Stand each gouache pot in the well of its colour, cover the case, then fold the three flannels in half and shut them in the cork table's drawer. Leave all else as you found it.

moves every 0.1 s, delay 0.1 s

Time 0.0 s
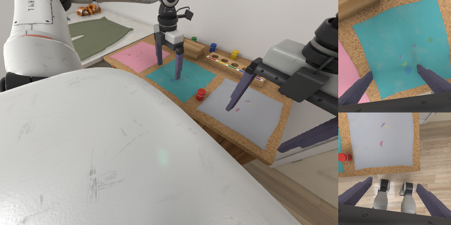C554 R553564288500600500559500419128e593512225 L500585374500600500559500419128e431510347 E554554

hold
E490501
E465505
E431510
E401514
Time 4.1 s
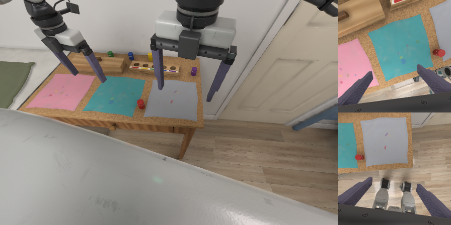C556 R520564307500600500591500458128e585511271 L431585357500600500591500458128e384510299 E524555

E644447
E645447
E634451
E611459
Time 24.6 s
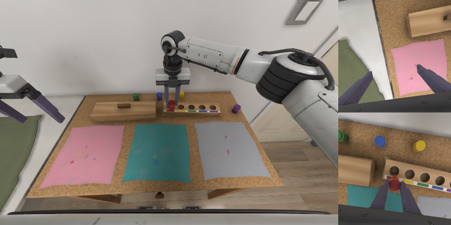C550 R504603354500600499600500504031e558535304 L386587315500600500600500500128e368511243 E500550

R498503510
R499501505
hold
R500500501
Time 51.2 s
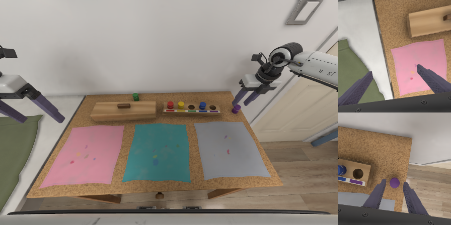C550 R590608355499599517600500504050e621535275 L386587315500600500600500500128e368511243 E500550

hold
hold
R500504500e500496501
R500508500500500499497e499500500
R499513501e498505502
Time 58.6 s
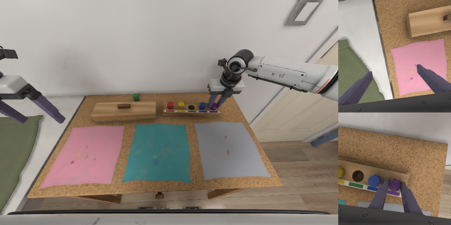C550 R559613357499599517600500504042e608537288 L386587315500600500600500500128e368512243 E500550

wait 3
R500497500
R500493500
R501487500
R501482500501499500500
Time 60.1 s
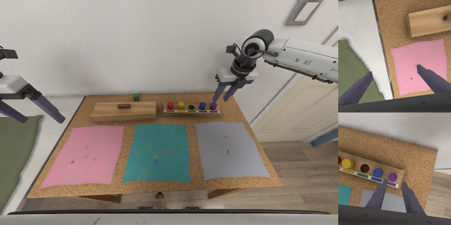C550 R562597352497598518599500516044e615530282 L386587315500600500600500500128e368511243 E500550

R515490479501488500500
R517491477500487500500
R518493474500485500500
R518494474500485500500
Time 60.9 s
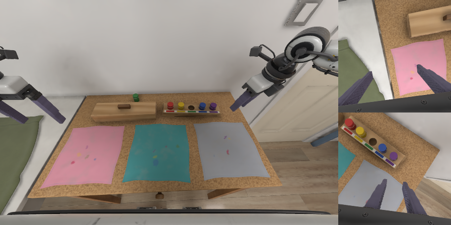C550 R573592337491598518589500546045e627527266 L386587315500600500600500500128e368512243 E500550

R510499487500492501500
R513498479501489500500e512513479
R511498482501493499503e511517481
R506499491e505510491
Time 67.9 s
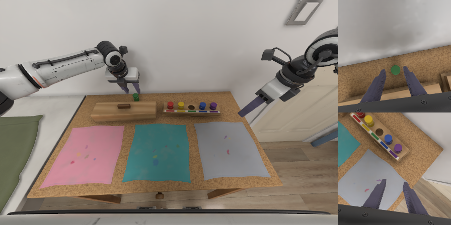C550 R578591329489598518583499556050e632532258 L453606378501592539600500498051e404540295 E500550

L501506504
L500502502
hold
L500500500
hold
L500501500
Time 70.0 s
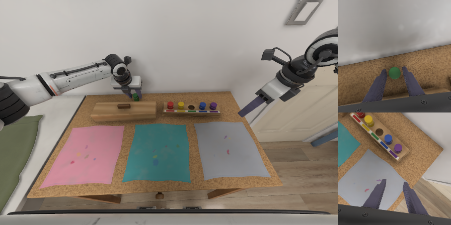C550 R578591329489598518583499556050e632532258 L453616380501592539600500498044e406545296 E500550

hold
L500500500500500500497
hold
L500500500500500500497
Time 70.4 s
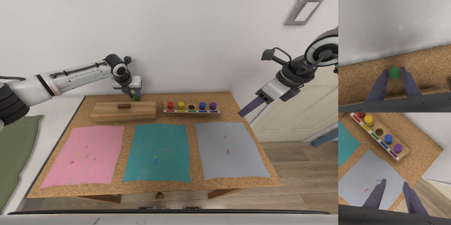C550 R578591329489598518583499556050e632532258 L453616380501592539600500498038e406545296 E500550

hold
L500500500500500500497
hold
L500500500500500500497
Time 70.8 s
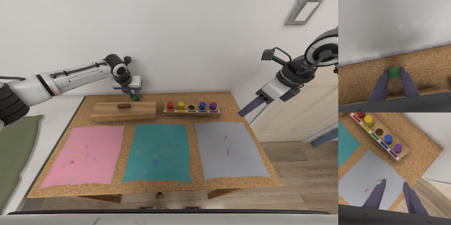C550 R578591329489598518583499556050e632532258 L453616380501592539600500498031e406545296 E500550

hold
hold
L500500500500500500497
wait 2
L500496500
L500492500
L501484500501501500500
L501479500
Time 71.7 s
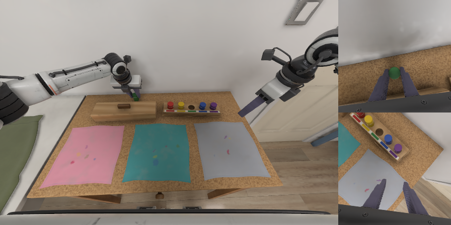C550 R578591329489598517583499556050e632532258 L453614380501592539600500498031e405543295 E500550

L501480500
L504484499e501489502
L513489499
L523492499
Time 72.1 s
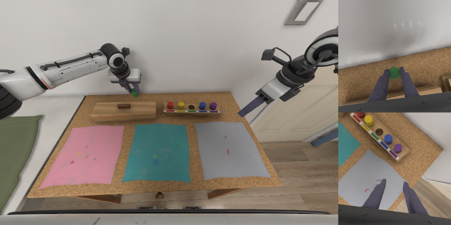C550 R578591329489598517583499556050e632532258 L455606379501592539600500497031e406539296 E500550

L532495498
L538496497
L541496497
L540497498
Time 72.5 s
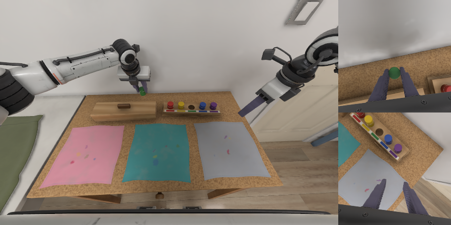C550 R578591329489598518583499556050e632532258 L470603378501592539600500497031e416539300 E500550

L537498499e528496508
L534498498
L533498498
L534499499
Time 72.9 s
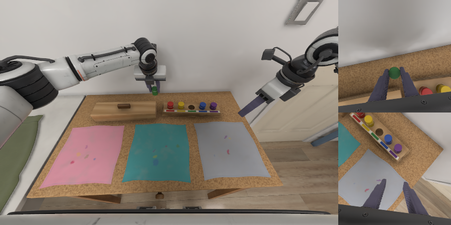C550 R578591329489598518583499556050e632532258 L486602377501592539600500497031e429538303 E500550

L534499500
L534498499
L533498498
L532499498
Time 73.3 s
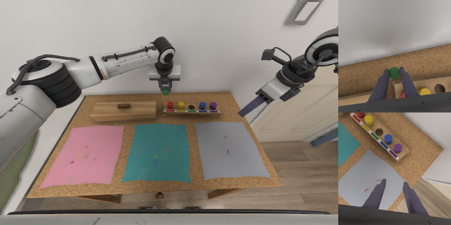C550 R578591329489598517583499556050e632532258 L501602377501592539600500497031e442538304 E500550

L531499498
L530499496e528495497
L530500493
L530500489
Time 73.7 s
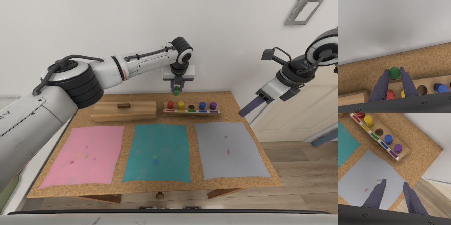C550 R578591329489598517583499556050e632532258 L514602375501592539600500497031e456537303 E500550

L529500483
L527500479
L522502477
L516504477
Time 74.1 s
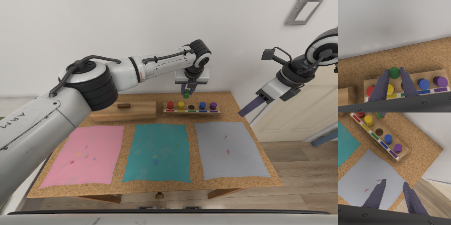C550 R578591329489598517583499556050e632532258 L527602367501592540600500497031e462538301 E500550

L511507480
L506510484
L502509489
L501506494
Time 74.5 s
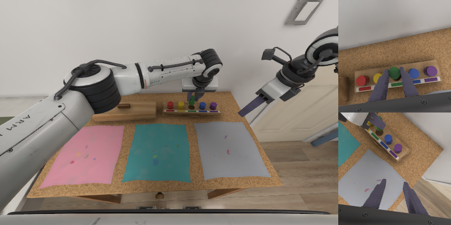C550 R578591329489598518583499556050e632532258 L531605359501592540600500497031e462540301 E500550

L500503497
hold
hold
hold
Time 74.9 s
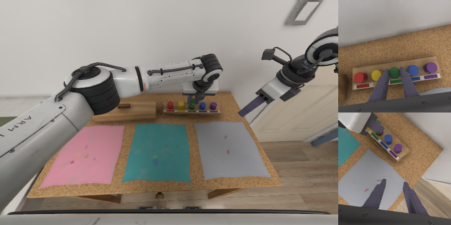C550 R578591329489598518583499556050e632532258 L531606358501592539600500497031e461540301 E500550

hold
L500501500
L500502500
L500503500
L500504500499499500500
L500505500
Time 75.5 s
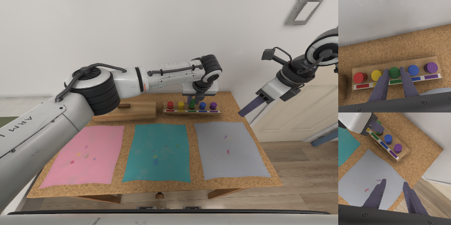C550 R578591329489598518583499556050e632532258 L531607358501592539600500497031e462541301 E500550

L501506500500500500500
L501506500
L500505500
L500505500
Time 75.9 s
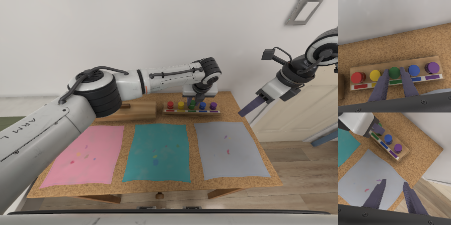C550 R578591329489598518583499556050e632532258 L531610358501592539600500498031e462542301 E500550

L500506500
L500506499
L500505500
L500504500
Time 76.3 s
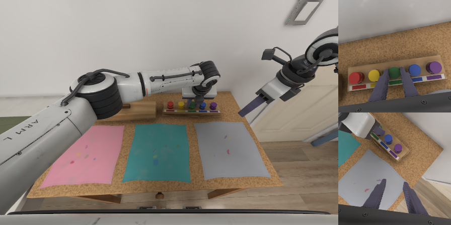C550 R578591329489598518583499556050e632532258 L531612358501592539600500498031e462544301 E500550

L500503500
L500503500
hold
L500500500
hold
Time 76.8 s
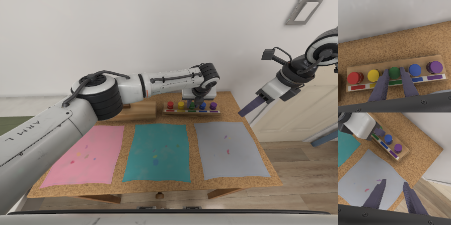C550 R578591329489598518583499556050e632532258 L531613358501592539600500498031e462544301 E500550

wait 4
L500500500500500500509
hold
hold
hold
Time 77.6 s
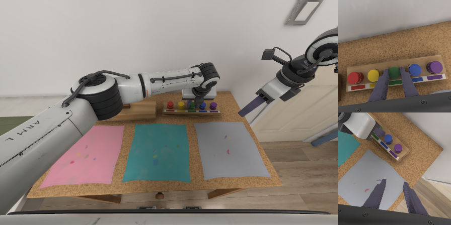C550 R578591329489598518583499556050e632532258 L531613358501592539600500498035e462544301 E500550

hold
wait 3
L500496500
L500491500
L500484500
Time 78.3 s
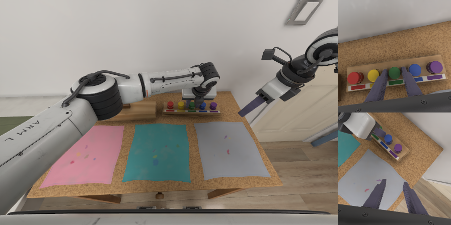C550 R578591329489598518583499556050e632532258 L531612358501592539600500498040e462543301 E500550

L499479500
L496479499
L491482499500500500507
L479485498
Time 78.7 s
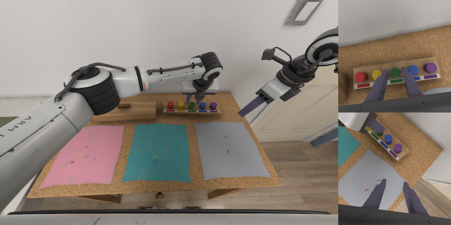C550 R578591329489598518583499556050e632532258 L530603358501592539600500498040e459539302 E500550

L469486497499499500513
L460488497498499500500e460491506
L455491497498499500507
L454494496498499500500
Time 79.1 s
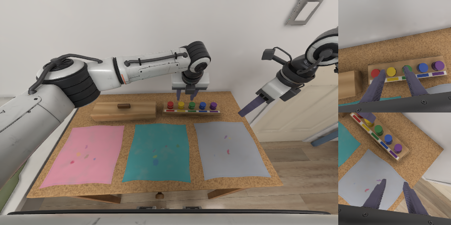C550 R578590329489598517583499556050e632532258 L515597357501592538600500498060e442536304 E500550

L455496496498499500505
L459498497498499500500
L461500497498499501506
L462500497497499501500e469498493
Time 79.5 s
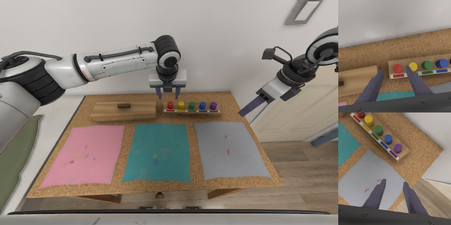C550 R578590329489598518583499556050e632532258 L496596355501593536600499500071e424536303 E500550

L462500498497499500505e470497492
L462500498498498500500e469497490
L462500498498498501504
L462499498
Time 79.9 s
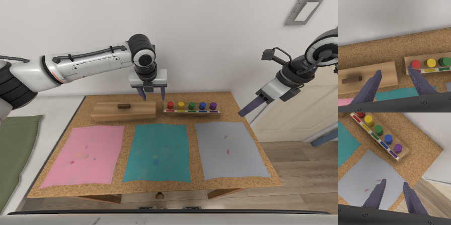C550 R578591329489598517583499556050e632532258 L479596354500594533600499502080e410536298 E500550

L462500497499499500500
L462500497499499500500
L463500498499499500500
L464503499
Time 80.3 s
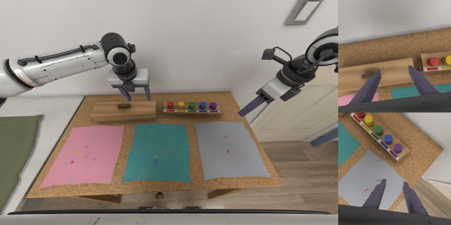C550 R578590329489598518583499556050e632532258 L462595353499595532600500503080e398536292 E500550

L466506499499500500503
L472508498
L478509499e487500489
L485507500
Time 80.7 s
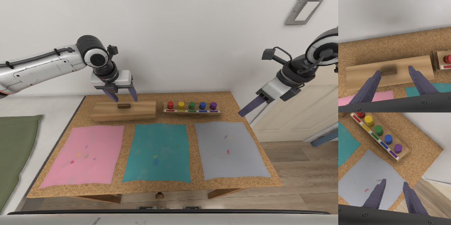C550 R578590329489598518583499556050e632532258 L449598353500595531600499503083e389537285 E500550

L491504500
L496502499
hold
L500500500
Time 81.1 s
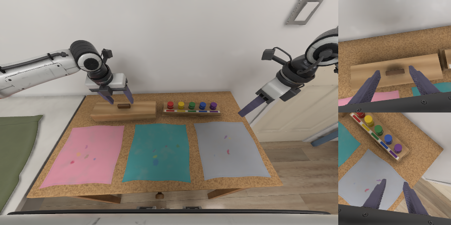C550 R578591329489598518583499556050e632532258 L445600353500595531600499503083e388538284 E500550

hold
L500501500500499500497
L500504500
L500508500500500501500
L501514501500500501497
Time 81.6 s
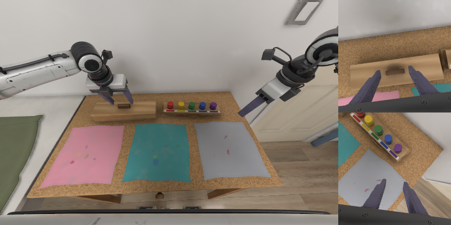C550 R578591329489598518583499556050e632532258 L445602353499595531600500504080e388538284 E500550

L501518501
L500516500
L500511499
L500505500
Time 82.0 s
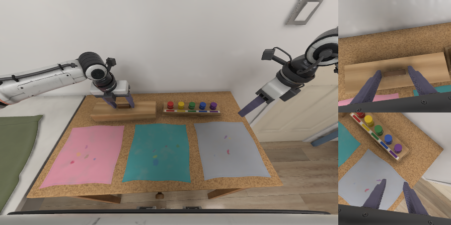C550 R578591329489598518583499556050e632532258 L445608353498595531600500504077e389541284 E500550

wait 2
L500501500500500500493
hold
L500501500500500500493
L500501500500500500493
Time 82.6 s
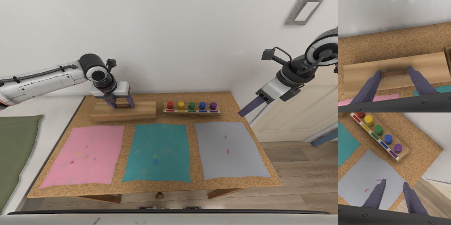C550 R578591329489598518583499556050e632532258 L445608353498595531600500504070e388541284 E500550

hold
L500501500500500500493
hold
L500501500500500500493
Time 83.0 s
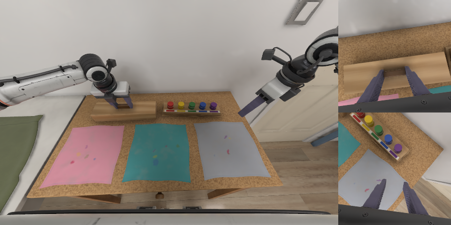C550 R578591329489598518583499556050e632532258 L445608353498595531600500504060e388541284 E500550

hold
L500501500500500500493
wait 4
L500498500
L500493500
L500484500
L500477500
L500473500
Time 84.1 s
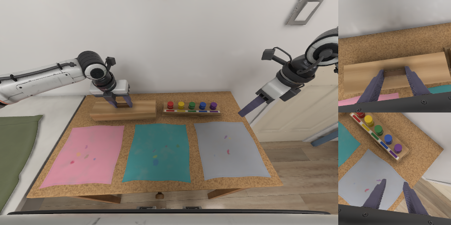C550 R578591329489598517583499556050e632532258 L446604353498595531600500504060e388539284 E500550

L500473500
L502479500499501500500
L506486500e504492504
L516490502e510492509
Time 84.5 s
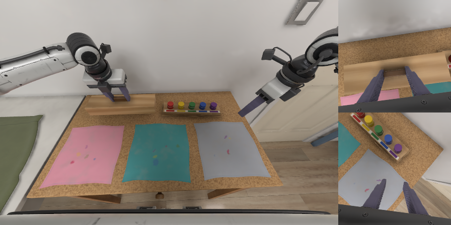C550 R578591329489598518583499556050e632532258 L446594353499595530600500503060e389535285 E500550

L526493502
L533495502501501500500
L535496502
L534497502
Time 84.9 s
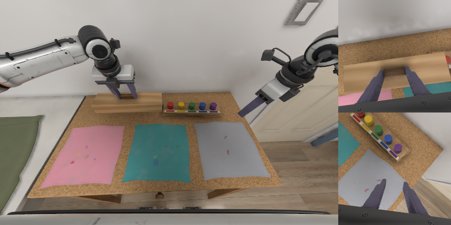C550 R578591329489598517583499556050e632532258 L458592353499595531600500503060e398535292 E500550

L531499502500501499500
L529500502
L529500502500501500500e522496512
L530499502
